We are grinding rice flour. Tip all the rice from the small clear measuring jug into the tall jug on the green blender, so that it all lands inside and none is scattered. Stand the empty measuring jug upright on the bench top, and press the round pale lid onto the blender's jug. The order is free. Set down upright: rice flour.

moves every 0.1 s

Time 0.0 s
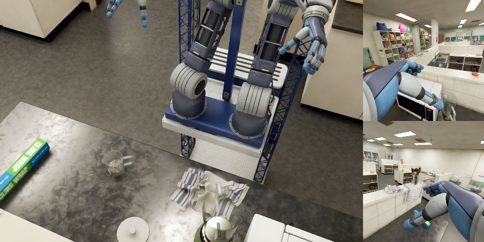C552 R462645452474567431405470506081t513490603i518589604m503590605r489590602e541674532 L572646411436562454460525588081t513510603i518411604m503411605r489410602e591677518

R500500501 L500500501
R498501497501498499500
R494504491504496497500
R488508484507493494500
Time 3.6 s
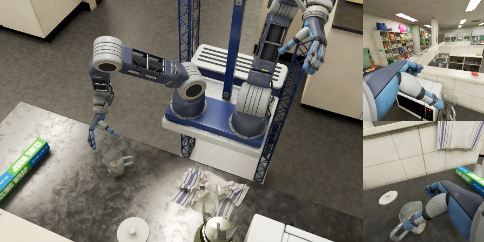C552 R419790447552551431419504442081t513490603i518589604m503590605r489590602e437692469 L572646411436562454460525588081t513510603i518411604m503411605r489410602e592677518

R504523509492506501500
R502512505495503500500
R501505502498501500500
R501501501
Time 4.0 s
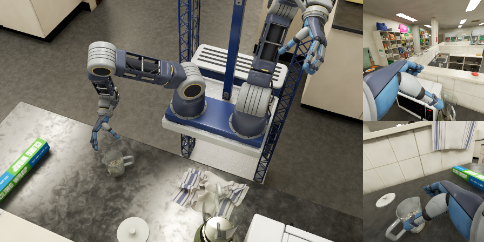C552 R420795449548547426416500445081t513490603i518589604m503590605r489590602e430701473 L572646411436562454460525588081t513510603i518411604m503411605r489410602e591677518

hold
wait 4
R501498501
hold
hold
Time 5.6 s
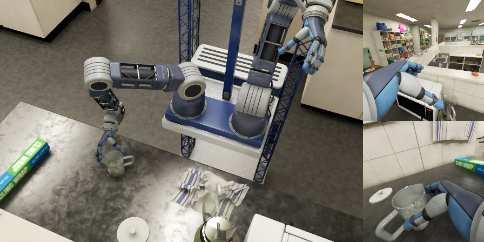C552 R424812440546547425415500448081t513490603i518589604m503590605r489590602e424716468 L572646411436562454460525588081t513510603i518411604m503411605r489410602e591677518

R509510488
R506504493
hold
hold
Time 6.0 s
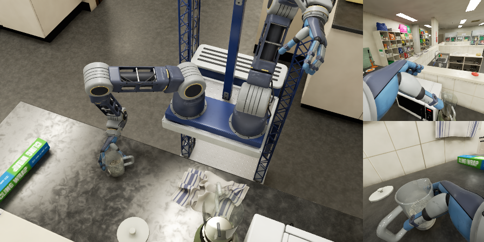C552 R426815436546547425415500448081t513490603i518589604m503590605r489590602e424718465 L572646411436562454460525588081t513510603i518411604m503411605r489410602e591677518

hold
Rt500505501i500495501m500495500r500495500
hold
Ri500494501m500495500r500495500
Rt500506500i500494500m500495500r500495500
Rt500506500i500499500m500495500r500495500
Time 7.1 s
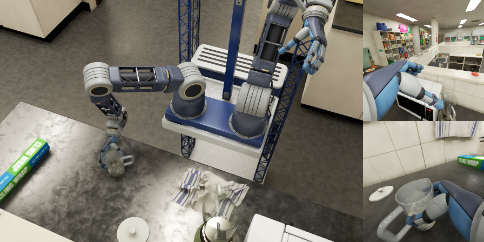C552 R426815436546547425415500448068t513499604i518580605m503580605r489578602e424718465 L572646411436562454460525588081t513510603i518411604m503411605r489410602e591677518

Rt503550490i499473500m500486499r500493500
Rr500492500
Rt504548488i499472498m500484498
hold
R500493500r501492500
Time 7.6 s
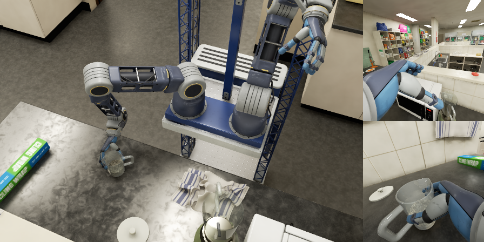C552 R426815436546547425415500448066t513501604i517580605m503579605r489578602e424718465 L572646411436562454460525588081t513510603i518411604m503411605r489410602e591677518

R500482499500499500500
R503469497500497500500
R506457494500494500500
R511451491500492499500e528453493
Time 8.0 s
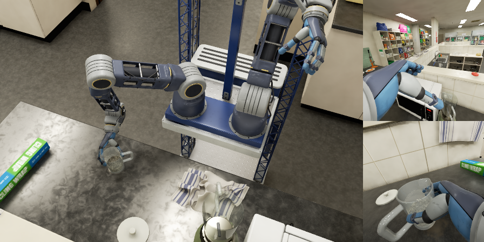C552 R427803434549547427417500444066t514501604i517580605m503579605r489578602e430706465 L572646411436562454460525588081t513510603i518411604m503411605r489410602e591677518

R516450489501491499500t502548488
R522453488501491499500
R527455488501492498500
R530457488501492498500
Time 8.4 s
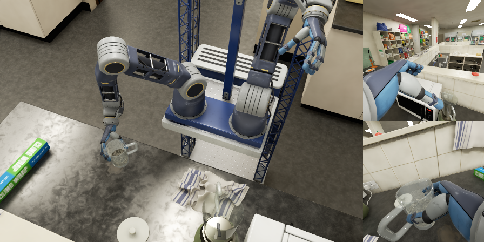C552 R436783429559547435425503434066t513501604i517580605m503579605r489578602e445686463 L572646411436562454460525588081t513510603i518411604m503411605r489410602e591677518

R533459487502491498500
R535462486502491497500
R537464485502492497500
R538466485503492497500t501548488
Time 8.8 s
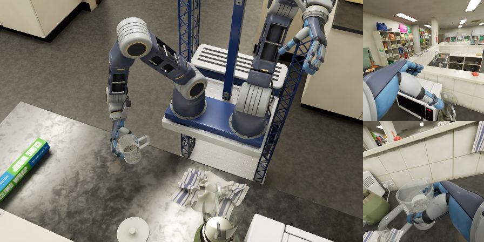C552 R452767423569547444434508425066t513501604i517580605m503579605r489578602e465670466 L572646411436562454460525588081t513510603i518411604m503411605r489410602e591677518

R539468485503491496500
R540469485503491496500
R541470484504492496500
R542471484504492496500
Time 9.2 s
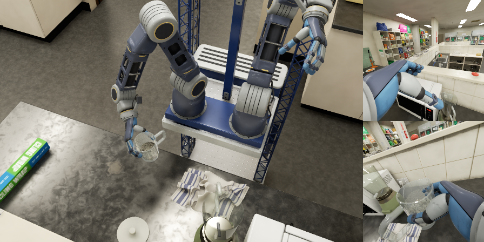C552 R469753416578545456445516418066t512501604i517580605m503580605r489578602e484661473 L572646411436562454460525588081t513510603i518411604m503411605r489410602e591677518

R543473484504492495500
R543474483505492495500
R544475482506492495500
R544476482506492495500
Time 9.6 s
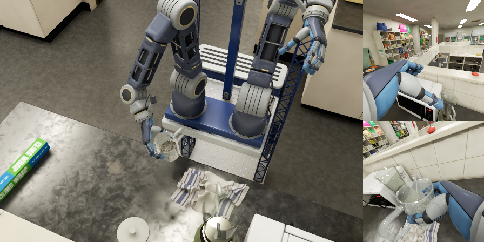C552 R489742409585543470457526414066t512501604i517580605m503580605r489578602e498657482 L572646411436562454460525588081t513510603i518411604m503411605r489410602e591677518

R544477481506492494500
R544478481506492494500
R545480480506492494500
R545481479507492494500
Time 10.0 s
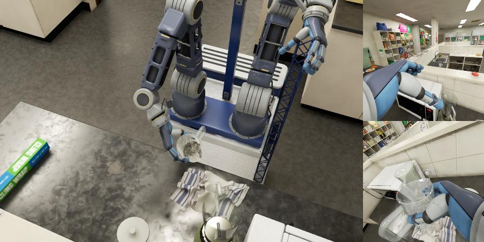C552 R508733400592537485470537412066t511501604i517580605m503580605r489578602e503656485 L572646411436562454460525588081t513510603i518411604m503411605r489410602e591677518

R544482478508492493500
R544483476508492493500
R544485474508492493500
R542488473508492493500
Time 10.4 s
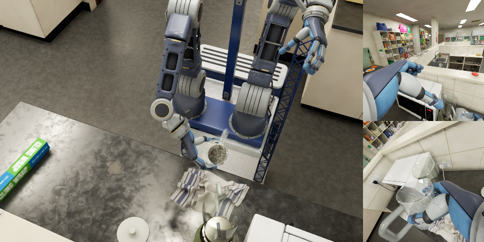C552 R528726390596529501486550415066t511501604i517580605m503580605r489578602e503657479 L572646411436562454460525588081t513510603i518411604m503411605r489410602e591677518

R538491471509493493500
R529495473508494494500
R519498479505496496500
R509499487503498497500
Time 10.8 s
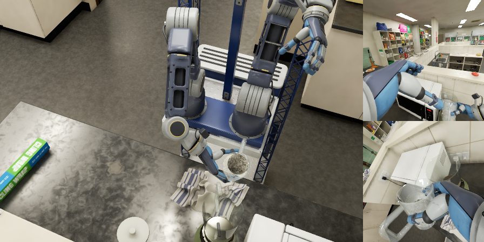C552 R541723378597520513498560420066t511502604i517580605m503580605r489578602e501660465 L572646411436562454460525588081t513510603i518411604m503411605r489410602e591677518

R504499495
hold
hold
hold
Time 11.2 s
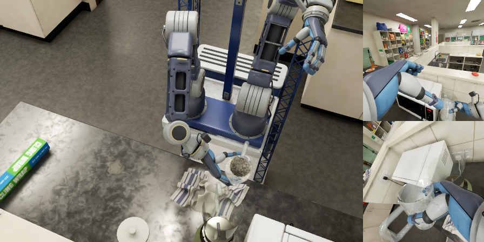C552 R542723377597518513499561421066t511502604i517580605m503580605r489578602e501661463 L572646411436562454460525588081t513510603i518411604m503411605r489410602e591677518

Rt504547489i501471499
hold
hold
R499499502
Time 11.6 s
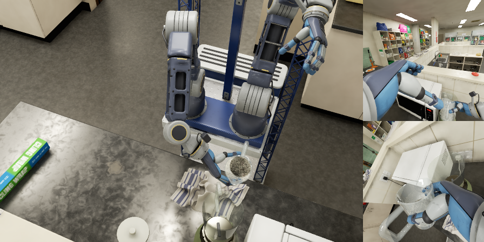C552 R542723377597518513499561421066t511501604i518580605m503580605r490578602e501661463 L572646411436562454460525588081t513510603i518411604m503411605r489410602e591677518

hold
hold
hold
hold
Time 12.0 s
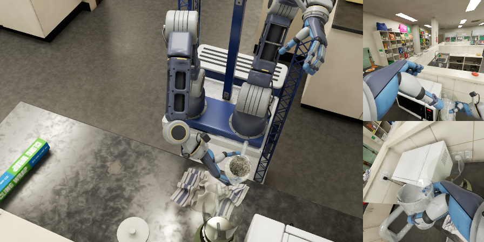C552 R541723377597518513499561421066t511501604i518580605m503580605r490578602e501661463 L572646411436562454460525588081t513510603i518411604m503411605r489410602e591677518

hold
hold
R499498499504500499500t505547489i499471499
R498496496509500498500
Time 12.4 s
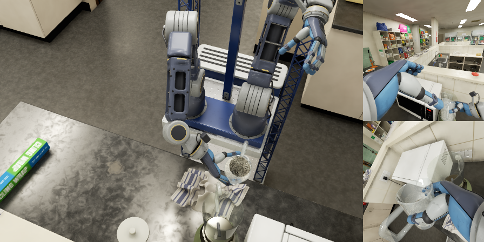C552 R541723377598517514500563422066t512501604i518580605m503580605r490578602e500661463 L572646411436562454460525588081t513510603i518411604m503411605r489410602e591677518

R496494493513501497500
R495493492516501496500
R495492491518501496500
R495492491518502495500
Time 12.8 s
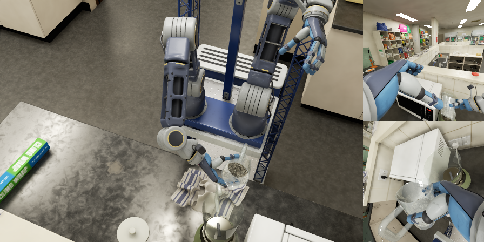C552 R539721373598509515502579439066t513501604i518580605m503580605r490578602e499663457 L572646411436562454460525588081t513510603i518411604m503411605r489410602e591677518

R495494491518503495500
R494496491518502495500
R495496490518501494500
R495497490517501493500t504550486i499470498m500482498r500492500
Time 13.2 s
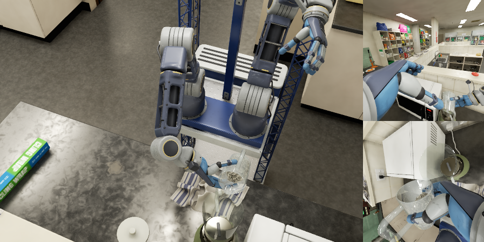C552 R537718368599497513508592462066t513501604i518580605m503580605r490578602e497667449 L572646411436562454460525588081t513510603i518411604m503411605r489410602e591677518

R496499491516500493500
R496499492516500493500
R497499494514500494500
R498499495511500495500
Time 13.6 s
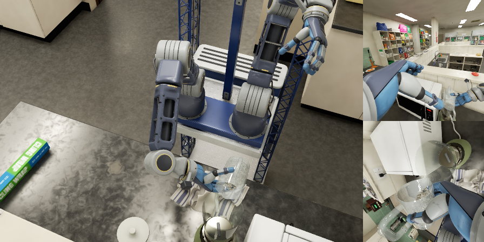C552 R535718364598484510517597485066t514502604i517581605m503580605r489578602e494672441 L572646411436562454460525588081t513510603i518411604m503411605r489410602e591677518

R499499496509500496500
R499499496508500496500
R498500496508500496500
R498500496509500496500
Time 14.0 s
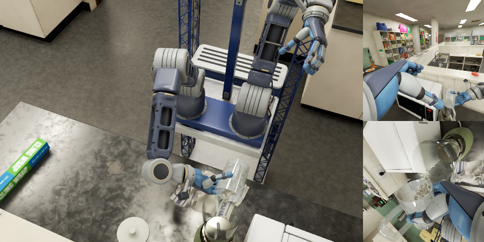C552 R534718361597477508523597498066t514502604i517581605m503580605r489578602e492675437 L572646411436562454460525588081t513510603i518411604m503411605r489410602e591677518

R498499497509500496500
R498498497509500496500
R498498497509500496500
R499498497509500496500
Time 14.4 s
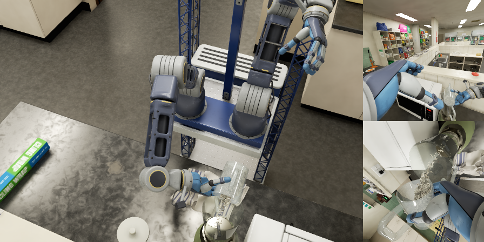C552 R533718359595470504529595511066t514502604i517581605m503580605r489578602e491679433 L572646411436562454460525588081t513510603i518411604m503411605r489410602e591677518

R499499497509500496500
R498499497509500496500
R498499496509500496500
R498499496508500496500
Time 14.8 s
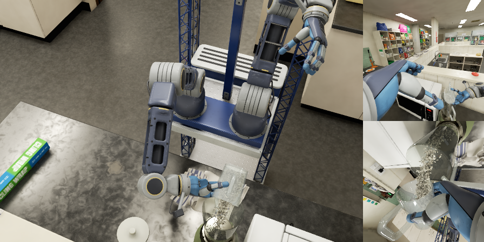C552 R532718357593464500535591524066t514502604i517581605m503580605r489578602e489682429 L572646411436562454460525588081t513510603i518411604m503411605r489410602e591677518

R499499497508500496500
R499499497509500497500
R499499497508500497500
R499499498506500497500
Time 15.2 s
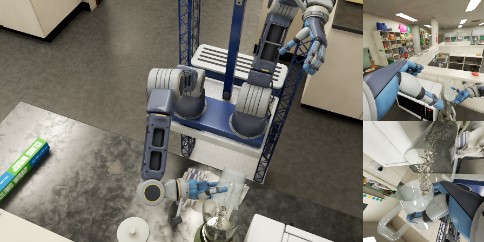C552 R531718355591460495539585535066t514502604i517581605m503580605r489578602e488685426 L572646411436562454460525588081t513510603i518411604m503411605r489410602e591677518

R499499500503500498500
R500499501
hold
hold
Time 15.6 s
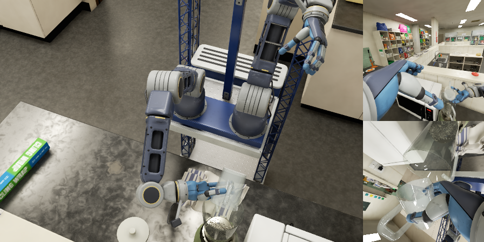C552 R531718354591458494541583538066t514502604i517581605m503580605r489578602e488686425 L572646411436562454460525588081t513510603i518411604m503411605r489410602e591677518

hold
hold
hold
R501499502
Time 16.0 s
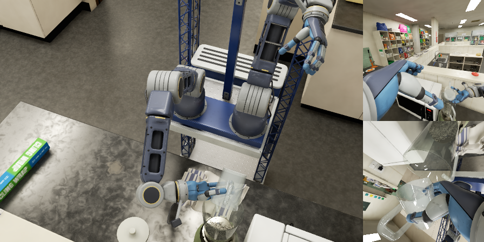C552 R531718354591458494541583538066t514502604i517581605m503580605r489578602e488686425 L572646411436562454460525588081t513510603i518411604m503411605r489410602e591677518

hold
hold
hold
hold
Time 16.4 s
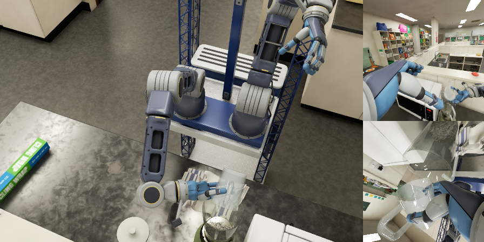C552 R531718354591458494541583538066t514502604i517581605m503580605r489578602e488686426 L572646411436562454460525588081t513510603i518411604m503411605r489410602e591677518

R502497505496500502500
R504496509492500503500
R506495515488499505500
R508495519485498506500
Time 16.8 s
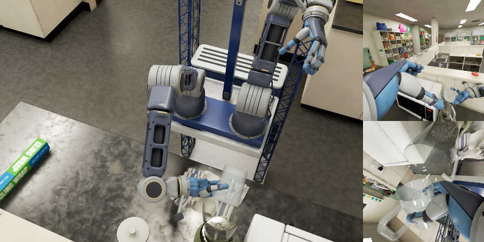C552 R532717358592462498537588529066t514502604i517581605m503580605r489578602e489682429 L572646410436562454460525588081t513510603i518411604m503411605r489410602e591677518

R510494523483498506500
R511494526482499506500
R513494529482499507500
R514494532483498507500
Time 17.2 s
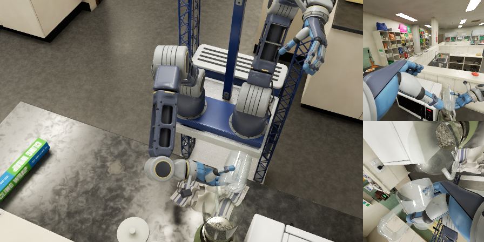C552 R537715369596472509527596505066t514502604i517581605m503580605r489578602e493672441 L572646411436562454460525588081t513510603i518411604m503411605r489410602e591677518

R514494536483499507500
R511496540484500508500
R495505541486503510500
R476514539488506511500
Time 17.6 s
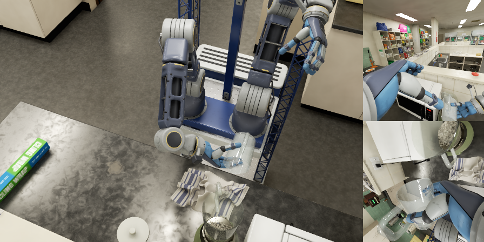C552 R540716385598487513515597481066t514502604i517581605m503580605r489578602e498662459 L572646411436562454460525588081t513510603i518411604m503411605r489410602e591677518

R464519533490507511500
R460521528490507511500
R458522525489506511500
R457523523489506512500
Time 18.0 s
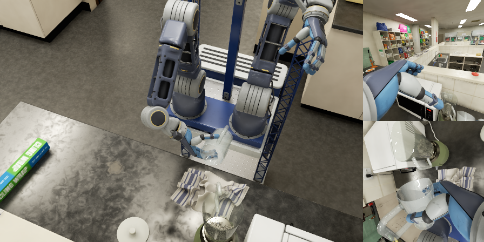C552 R523726397600505503496594465066t514502604i517581605m503580605r489578602e500658474 L572646411436562454460525588081t513510603i518411604m503411605r489410602e592677518

R457524521490507512500
R457524520490507511500
R457524520489507511500
R457524519489507511500
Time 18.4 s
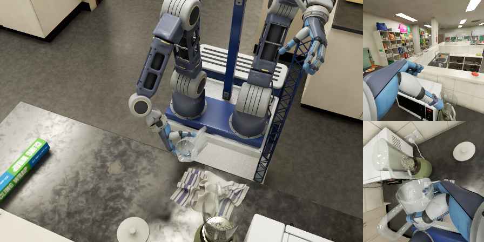C552 R504737406597521490476585452066t514502604i517581605m503580605r489578602e500657480 L572646411436562454460525588081t513510603i518411604m503411605r489410602e592677518

R457525518490507512500
R457526518490507512500
R457526518489507511500
R458527517489507511500
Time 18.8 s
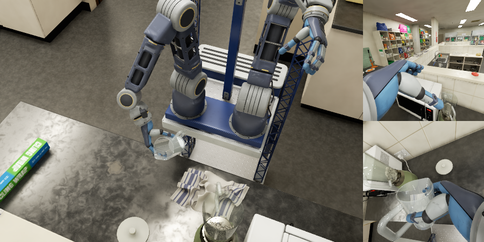C552 R485749413590535475457570443066t514502604i517581605m503580605r489578602e495658479 L572646411436562454460525588081t513510603i518411604m503411605r489410602e592677518

R458528517489507512500
R458528517489507512500
R459529517490507511500
R460530516490507511500
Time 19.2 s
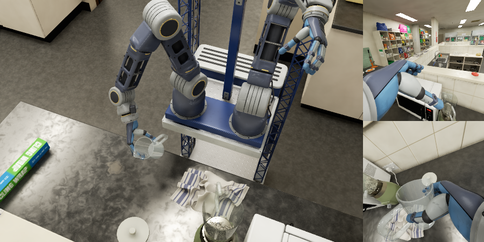C552 R466762419580544459440552439066t514502604i517581605m503580605r489578602e483661472 L572646411436562454460525588081t513510603i518411604m503411605r489410602e592677518

R461531516489507512500
R461532516489507512500e452525481
R462533516489507512500
R463534515489507512500
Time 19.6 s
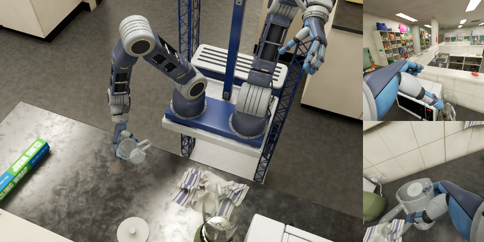C552 R448777426567549444427530439066t514502604i517581605m503580605r489578602e462672465 L572646411436562454460525588081t513510603i518411604m503411605r489410602e592677518

R465536515489507511500
R467538515489507511500
R470541515489507511500
R473542515490507511500
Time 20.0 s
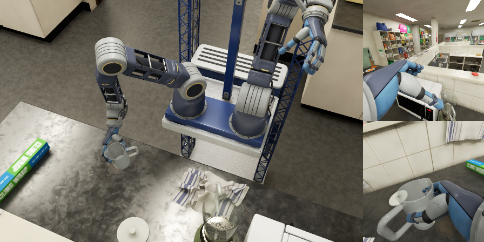C552 R433794432552548429417507444066t514502604i517581605m503580605r489578602e438693464 L572646411436562454460525588081t513510603i518411604m503411605r489410602e592677518

R480542513494505507500
R487540511497502503500
R494531507
R499521505
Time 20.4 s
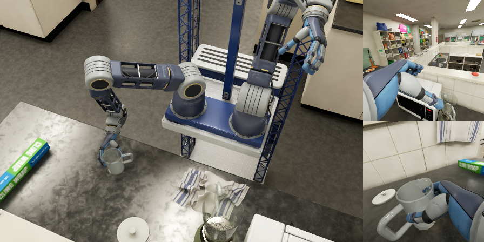C552 R426811436546547424415498448066t514502604i517581605m503580605r489578602e425714467 L572646411436562454460525588081t513510603i518411604m503411605r489410602e592677518

R500514503
R500511501
R501505500
hold
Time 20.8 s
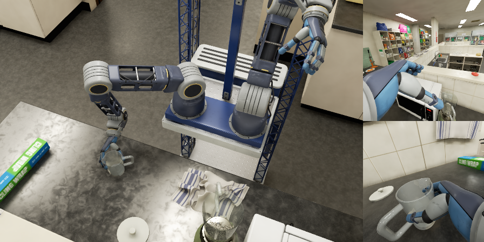C552 R426816436545547424415498448066t515502604i517581605m503580605r489578602e423719468 L572646411436562454460525588081t513510603i518411604m503411605r489410602e591677518

R501500501
hold
Rt501539493i500476500m501486499r501494500
Rt500514500i500492501m500495500r500498500
Rt500499500i500501500m500501500r500501500
Rt500497500i500503500m499503500r500503500
Rt500496499i499504500m500505500r500505500
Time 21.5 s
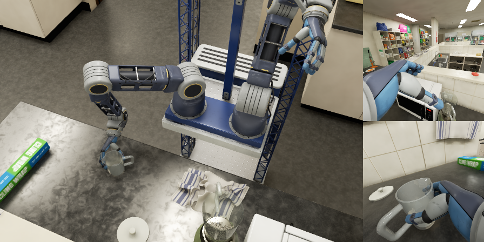C552 R426816436545547424415498448071t515499604i518583605m503582605r489579602e423719468 L572646411436562454460525588081t513510603i518411604m503411605r489410602e591677518

Rt499486497i500505500m500510500r500510500
Rt498488498i500506499m500507500r500507500
Rt498493499i500503499m500504500r500505500
Ri500501500r500503500
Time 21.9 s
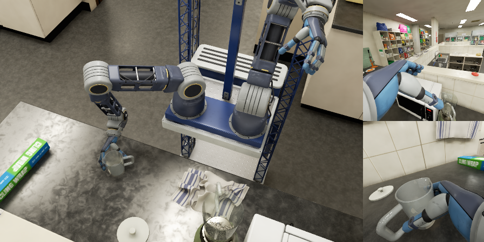C552 R426816436546547424415498448081t513487602i517590604m503590605r489588602e423719468 L572646411436562454460525588081t513510603i518411604m503411605r489410602e591677518

Rt499502501
hold
Ri500499500
R500498502
